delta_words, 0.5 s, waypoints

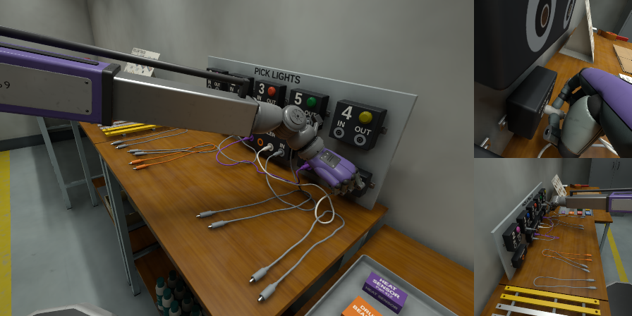R 296 339 514, 41 89 22, 64 -11 -76, 0, tips 15 38 104, 19 58 103, 7 33 70, -8 29 63, -17 31 56. Base. Camera 390, 3 46 89, 100 -6 0

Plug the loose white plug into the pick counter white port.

R left 1 near 2 tipaway 0t506524480i505478482m500500500r500500498l500500501 B500500500
